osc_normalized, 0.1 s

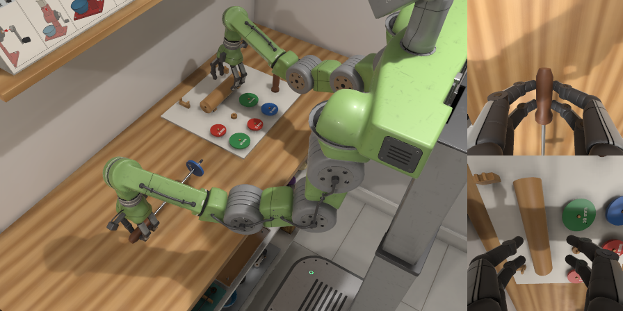R 670 -270 105, 8 7 -99, -99 11 -7, 68, tips 19 -42 146, 18 42 146, -18 42 146, -18 -42 147. L 521 384 76, 0 -4 -100, 100 0 0, 20, tips 18 16 146, 18 -19 146, -18 -18 146, -18 16 146. Base. Camera -80 832 1171, 36 -56 -74, -83 -55 1

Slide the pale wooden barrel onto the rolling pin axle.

[0.018, -0.047, 0.003, -0.038, -0.042, 0.045, -0.09, 0.000, 0.000, 0.000, 0.000, 0.000, 0.000, 0.000, 0.000, 0.000, 0.000, 0.000, 0.000, 0.000, 0.000, 0.000, 0.000, 0.000, 0.000, 0.92, 0.000, 0.000, 0.000, 0.000, 0.000, 0.000, 0.000, 0.000, 0.000, 0.000, 0.000, 0.000, 0.000, 0.000, 0.000]
